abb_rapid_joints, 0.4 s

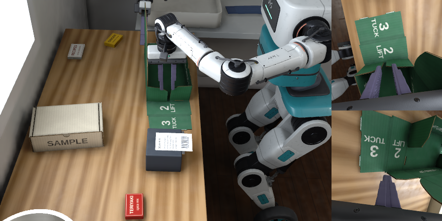R joints 80 42 -84 64 -67 72 -164, 590 -209 46, 6 53 -85, -1 85 53, 0. L joints 85 30 -81 86 89 -95 -34, 501 129 78, -4 -6 -100, 100 -1 -4, 29. Torso joints 301. Base. Camera 577 1334 1024, -5 -75 -66, -100 4 3
T_ROB_R: MoveAbsJ [80.0,42.3,-83.7,63.7,-66.7,72.3,-163.8], vmax, fine, tool0;
T_ROB_R: g_MoveTo 0.0;
T_ROB_L: MoveAbsJ [85.2,29.8,-81.2,86.0,89.2,-94.8,-34.3], vmax, fine, tool0;
T_ROB_L: g_MoveTo 29.0;
Set_torso [300.7];
Set_base [0.0,0.0,0.0];

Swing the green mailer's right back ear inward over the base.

T_ROB_R: MoveAbsJ [79.9,46.6,-86.0,77.4,-68.3,63.1,-155.0], vmax, fine, tool0;
T_ROB_R: g_MoveTo 0.4;
T_ROB_L: MoveAbsJ [84.2,29.1,-81.8,84.4,89.7,-94.6,-35.4], vmax, fine, tool0;
T_ROB_L: g_MoveTo 29.4;
Set_torso [297.9];
Set_base [-0.1,0.0,0.0];
